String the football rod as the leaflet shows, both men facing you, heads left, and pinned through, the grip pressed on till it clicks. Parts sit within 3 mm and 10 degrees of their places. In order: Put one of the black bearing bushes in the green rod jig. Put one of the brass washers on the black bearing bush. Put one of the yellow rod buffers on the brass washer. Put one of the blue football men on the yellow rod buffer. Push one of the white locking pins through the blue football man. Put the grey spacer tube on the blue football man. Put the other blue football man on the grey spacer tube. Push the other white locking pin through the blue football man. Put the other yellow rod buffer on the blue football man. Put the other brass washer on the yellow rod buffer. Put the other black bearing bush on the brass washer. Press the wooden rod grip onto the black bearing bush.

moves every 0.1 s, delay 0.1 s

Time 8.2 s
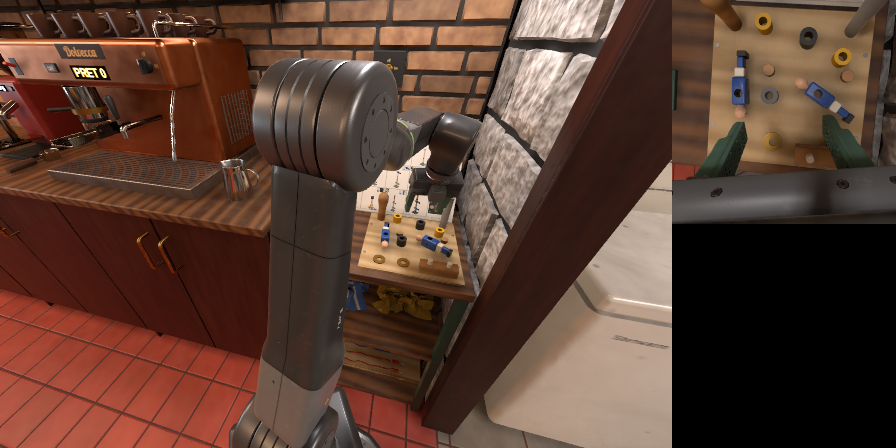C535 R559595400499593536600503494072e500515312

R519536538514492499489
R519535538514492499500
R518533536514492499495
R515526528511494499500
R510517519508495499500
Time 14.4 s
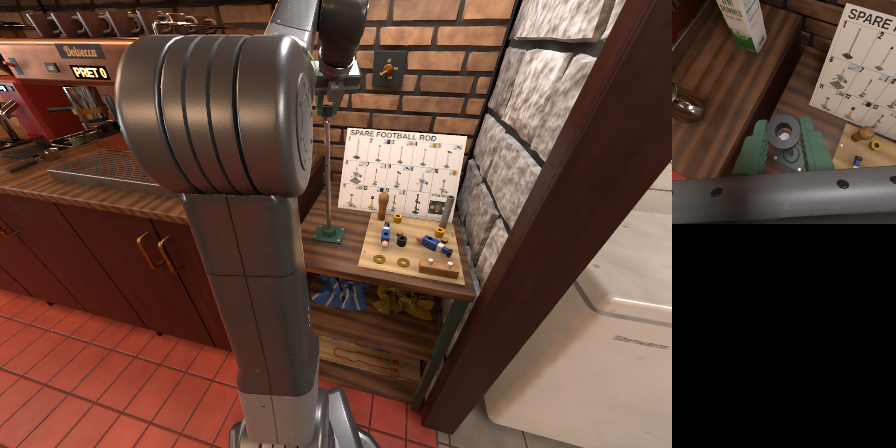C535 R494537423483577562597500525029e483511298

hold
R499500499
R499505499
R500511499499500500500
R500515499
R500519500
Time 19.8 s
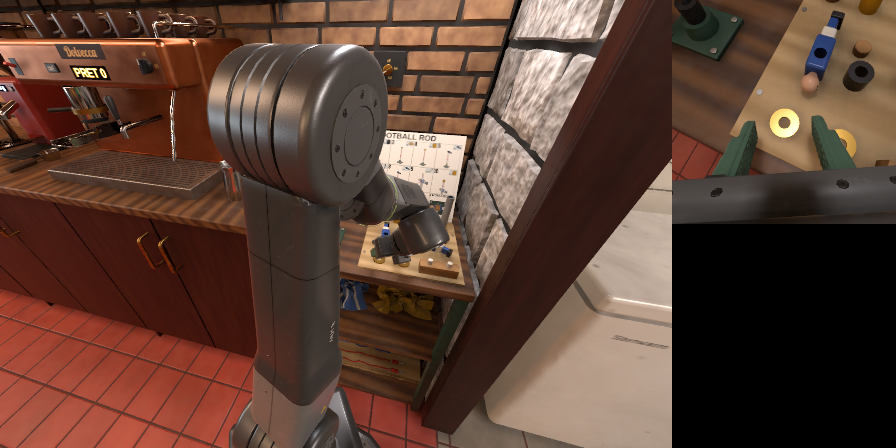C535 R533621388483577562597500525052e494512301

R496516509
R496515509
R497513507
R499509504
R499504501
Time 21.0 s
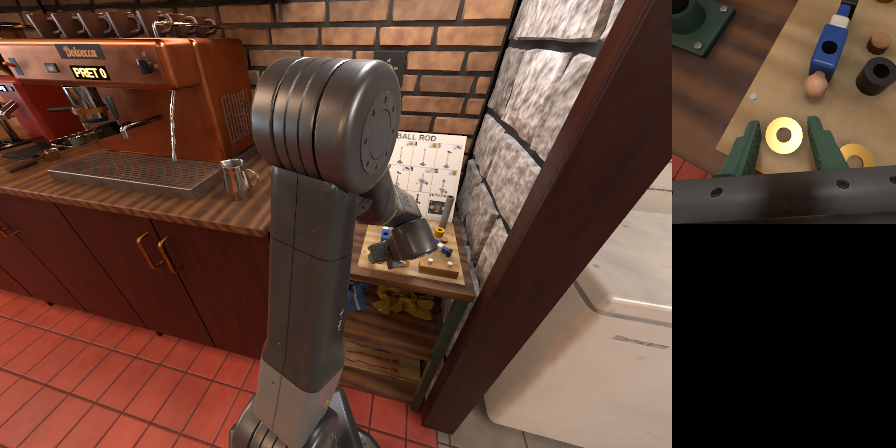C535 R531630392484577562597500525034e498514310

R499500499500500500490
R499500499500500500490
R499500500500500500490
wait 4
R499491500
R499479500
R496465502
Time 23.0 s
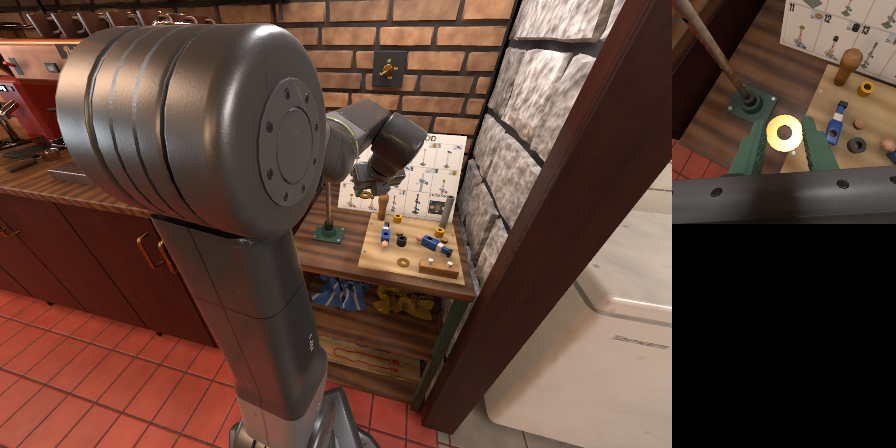C535 R518579403484577562597500525033e483510288

R483452513
R483452513500499500500
R483451513
R483452513
R481454515
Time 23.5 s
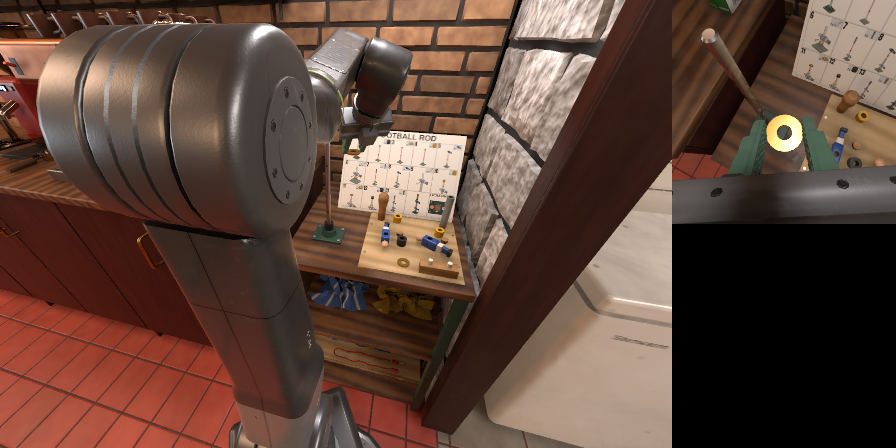C535 R509553410484577561597500526033e483510288

R475463520
R470475524
R472489522
R479498516
R489500508
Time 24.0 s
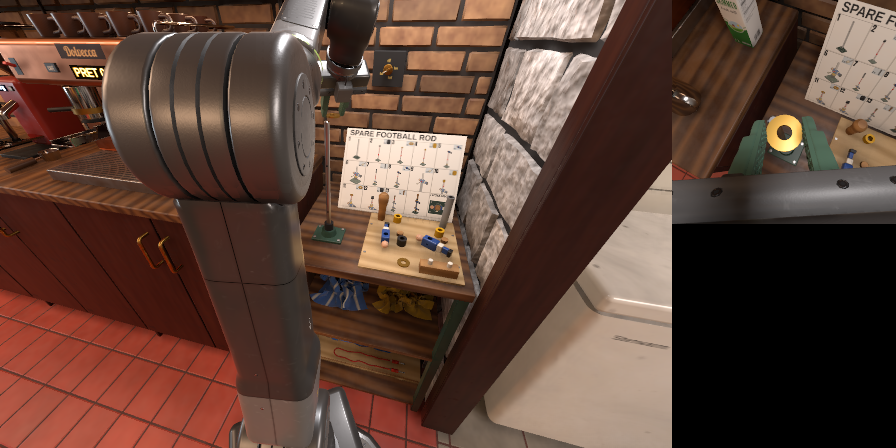C535 R497536421484577561597500526033e483511297

R497500502500500500500
hold
hold
R500505498
R500510498
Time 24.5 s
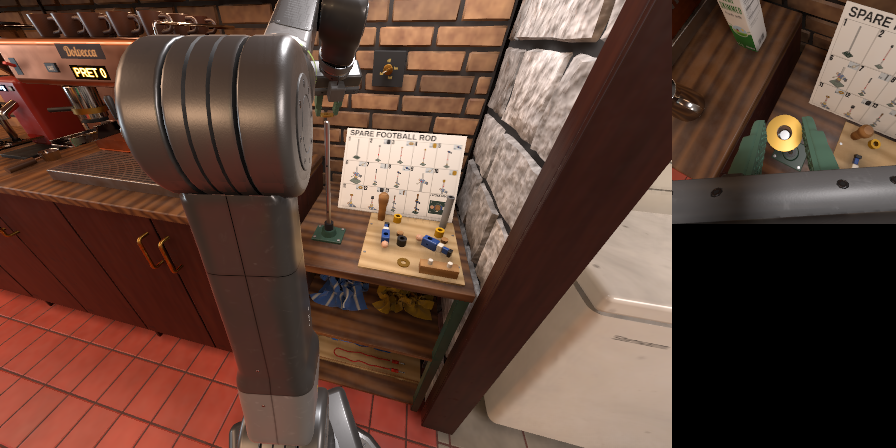C535 R494537423484577561597500526033e483511298

R500514499
R500517499
R500527499
R500538499
R500546499
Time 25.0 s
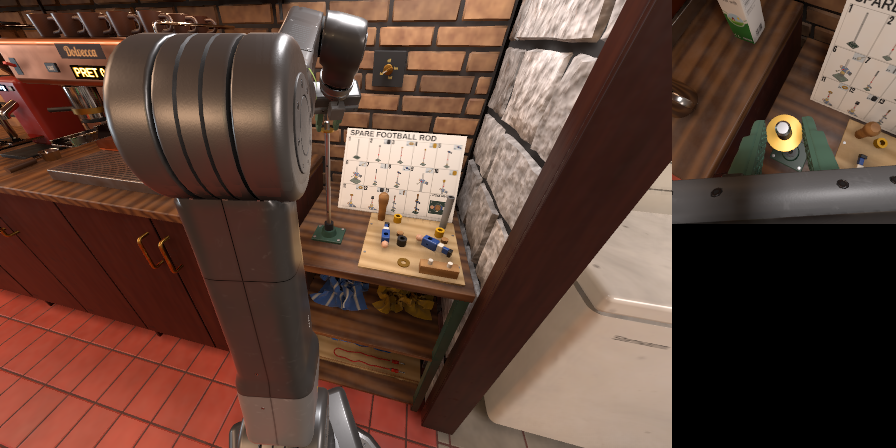C535 R494548423484577561597500526033e483511297

R500549499
R500550499
R500550499
R500550499
R500551499
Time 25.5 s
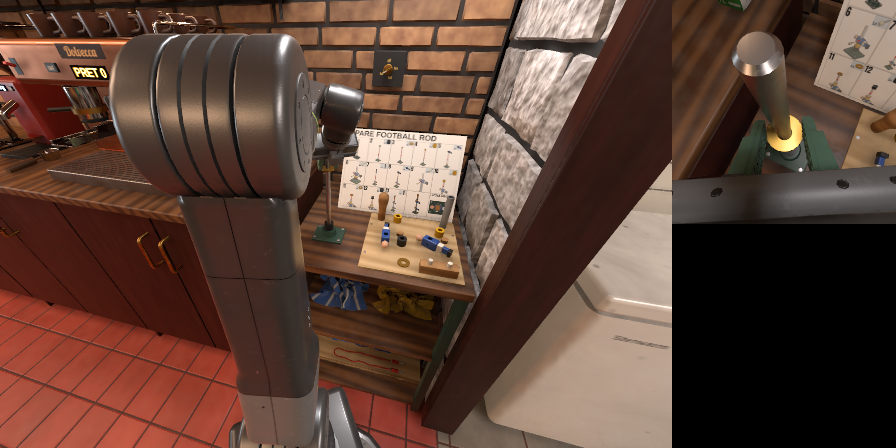C535 R494575423483577561597500526033e483511297

R500551499
R500550499
R500550499
R500549499
R500544499
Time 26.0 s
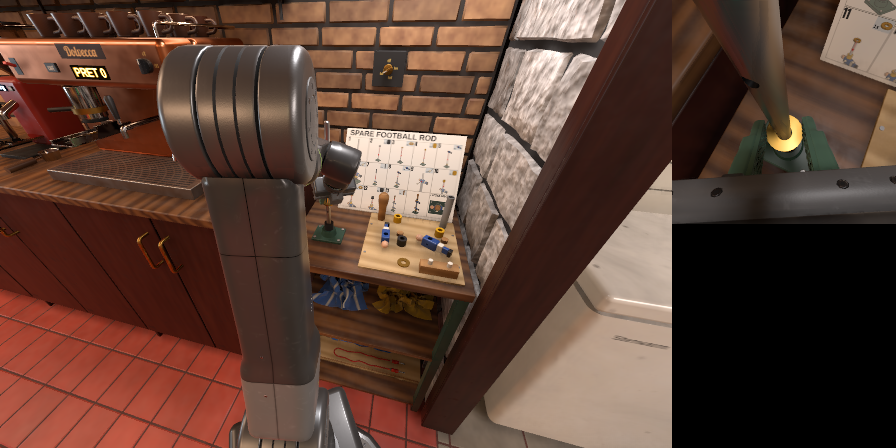C535 R494603423484577561597500526033e483512306

R500538499
R500527498
R500516498
R500506499
R500501499
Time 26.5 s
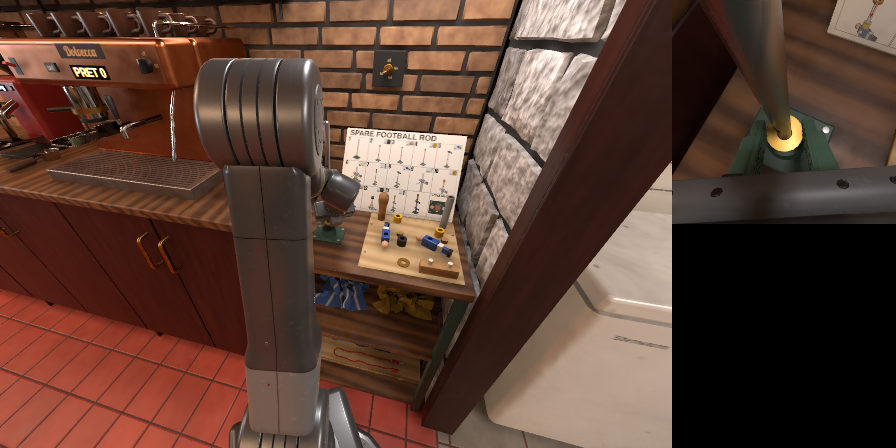C535 R494619423484577562597500526033e484515316

hold
hold
R500500499500500500515
hold
hold
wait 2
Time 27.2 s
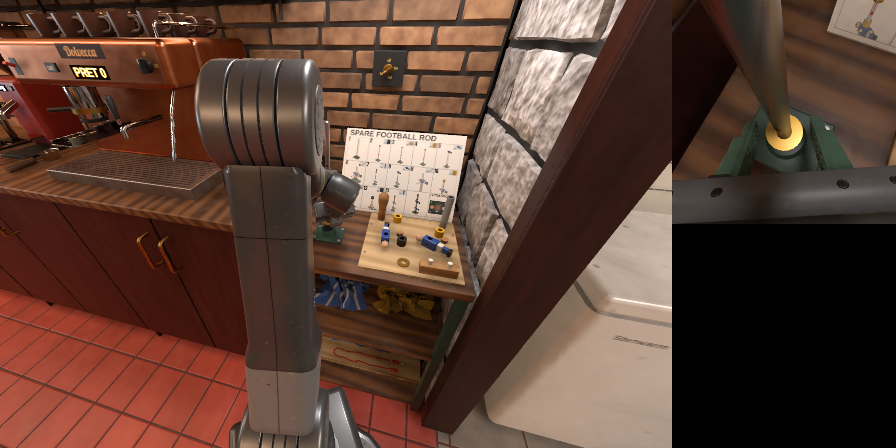C535 R494619423484577562597500526048e484515316

hold
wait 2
R502498491
R506496483
R515494480
R526495483
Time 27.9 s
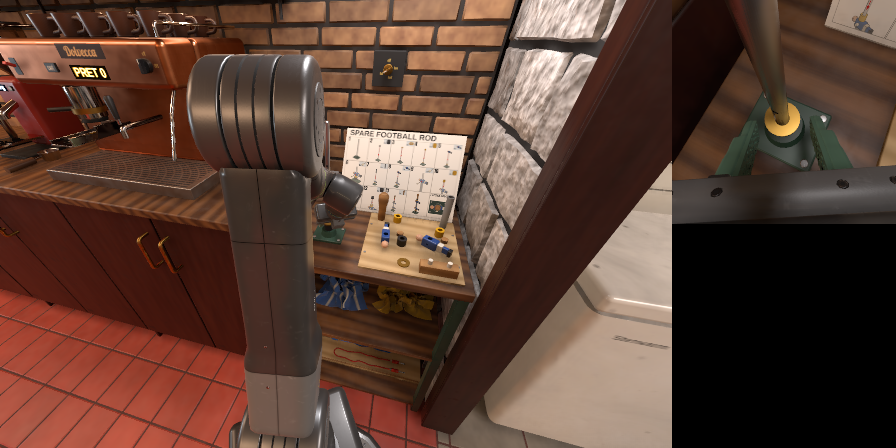C535 R496618418484577562597500526048e484514313

R536498496
R543501510
R546503518
R547502518500500500497
R547502517
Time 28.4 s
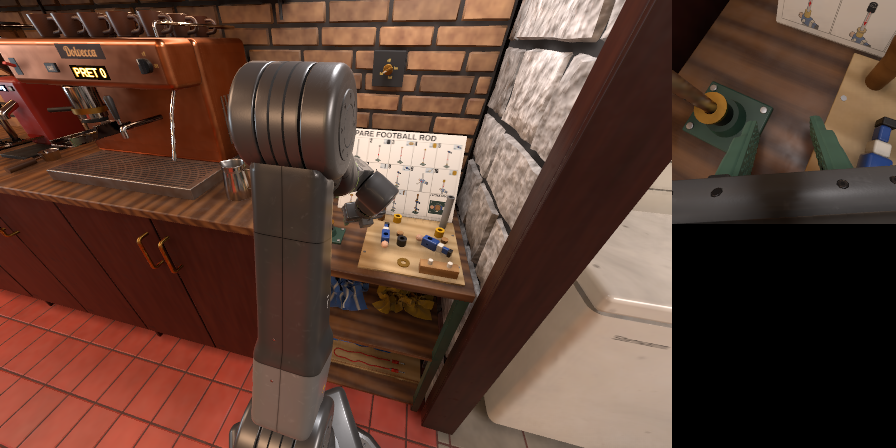C535 R517618421483577562597500526048e491515316

R546502517
R545502518
R546501518
R545501517
R542501515
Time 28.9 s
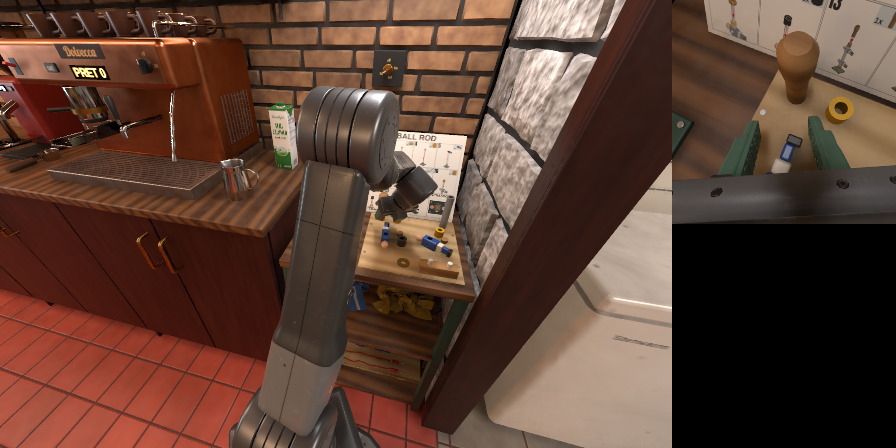C535 R542619430483577561596500526045e504523329

R532501512
R522500508
R511499503
hold
hold
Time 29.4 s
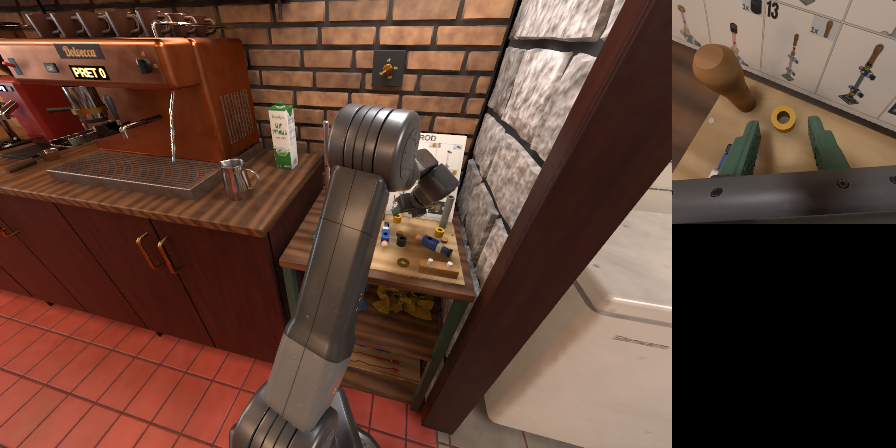C535 R555620435483577562597500526045e512529336

R499499500501500500500
hold
R499503501
R497510504
R496515508
R496517509
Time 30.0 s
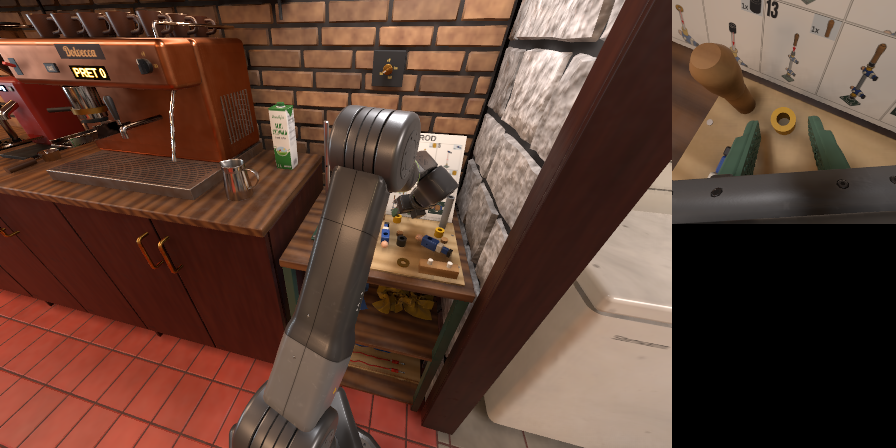C535 R555622437483577562597500526045e513529337

R497515508
R498512506
R499507504
R499503501
hold
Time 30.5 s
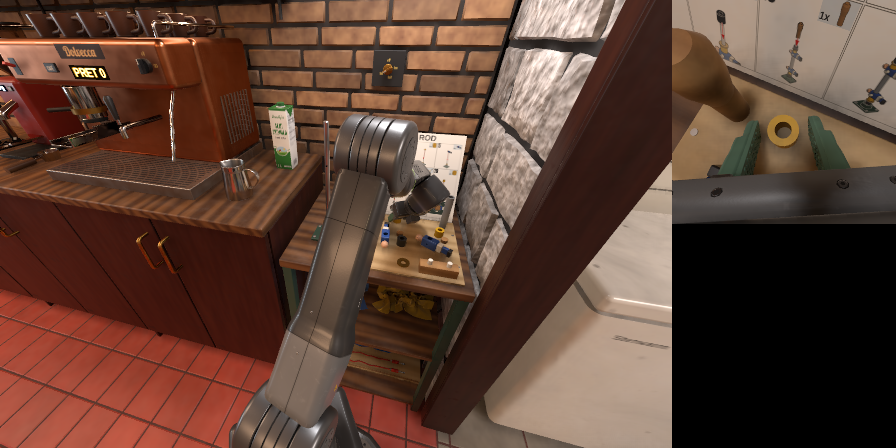C535 R554629441483577562597500526045e514533342

hold
R499499499500500500460
R499499499500500500460
R500499499500500500460
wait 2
R499499499500500500473
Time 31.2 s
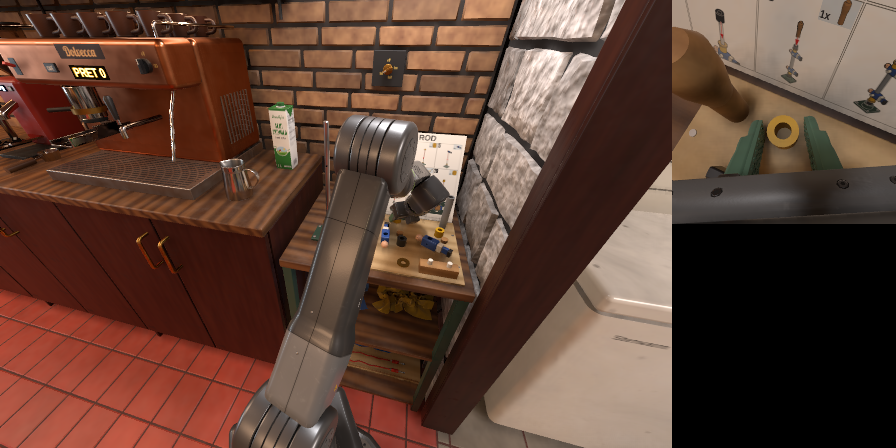C535 R554630441483577562597500526027e514533342

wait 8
R499498499
hold
hold
hold
R499490499
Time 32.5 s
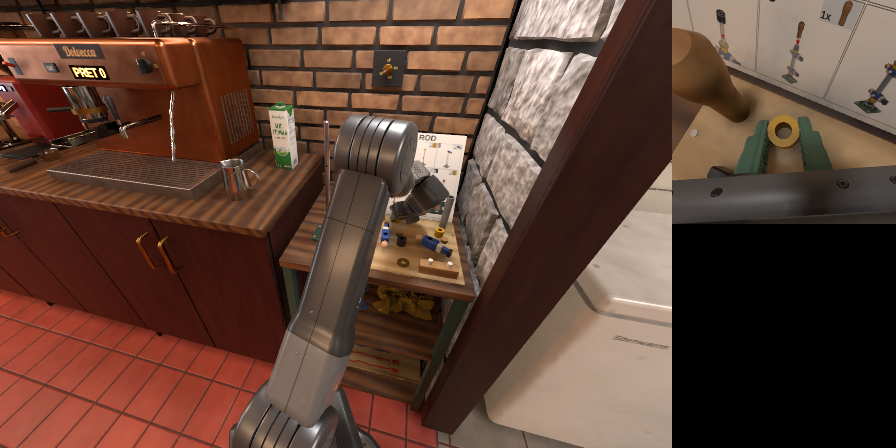C535 R554629441483577562597500526026e514533342

R498479497
R494466492
R489458487
R482455481
R478458476
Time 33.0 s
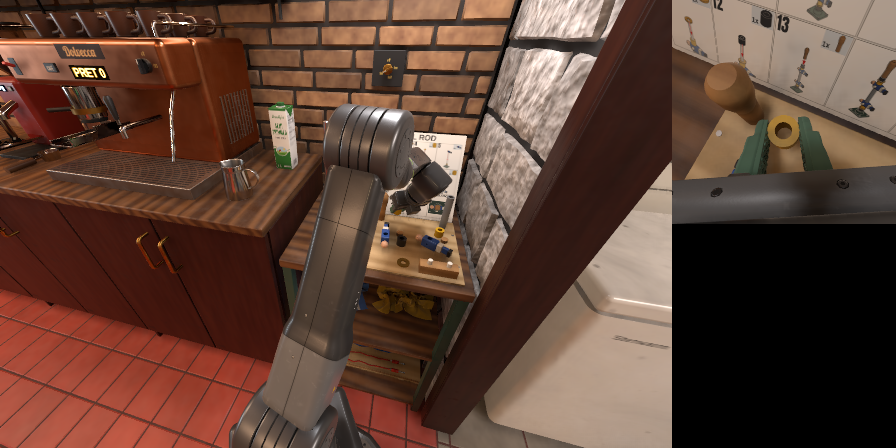C535 R551617438483577562597500526026e510528336

R477460474
R477460474500500500500
R476459476
R475458479
R474457483
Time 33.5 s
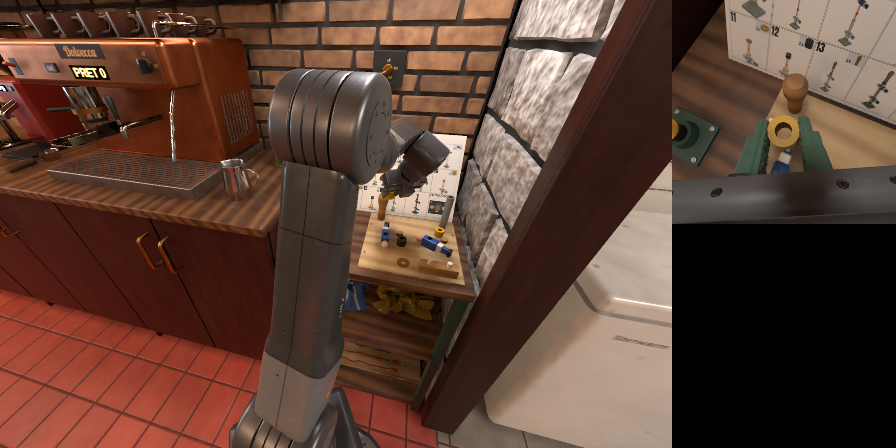C535 R539594425484576562597500526026e498517317

R474455488
R474454494
R474454499
R474455504
R474454507
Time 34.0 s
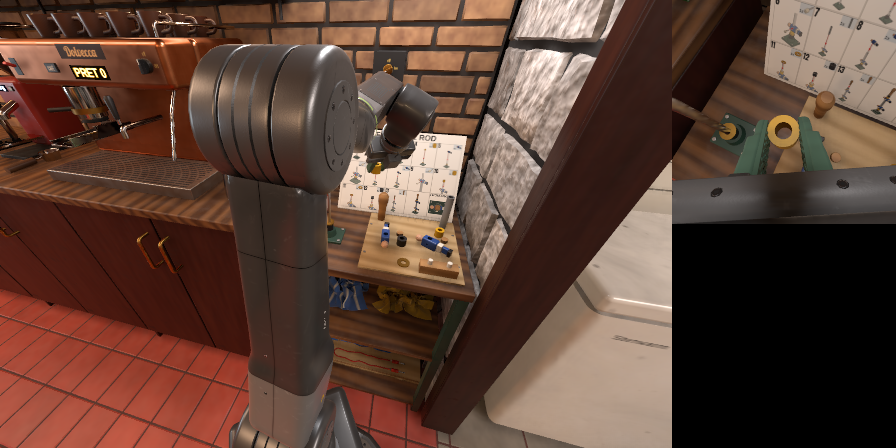C535 R526571420484577562597500526026e489512304

R474454508
R474454507
R473455507
R471458506
R465467501
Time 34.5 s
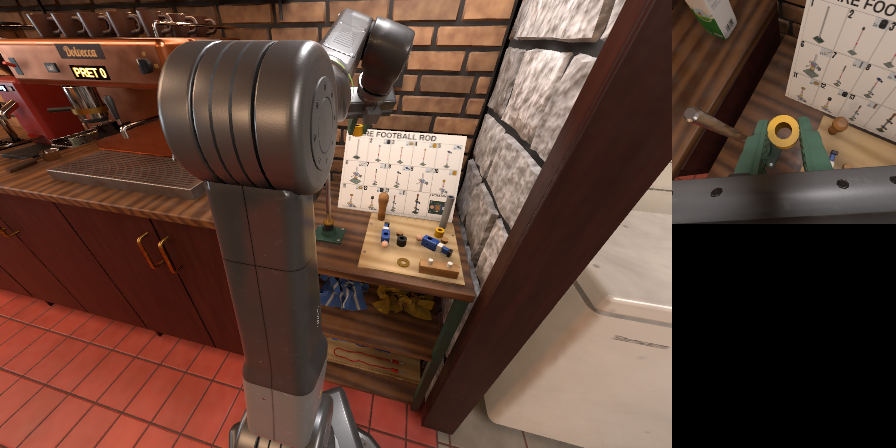C535 R512546424484577562597500526026e486512302

R460477496500500500500
R465489494
R475498494
R487501496
hold
